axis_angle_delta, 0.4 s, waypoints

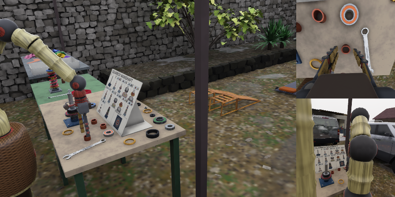R 493 -243 54, -1 1 -100, 4 -100 -1, 55. Base. Camera 319 -1499 670, 38 86 -35, 90 -43 -7

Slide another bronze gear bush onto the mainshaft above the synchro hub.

position: 0.0 0.0 -2.4; gripper: 4.5
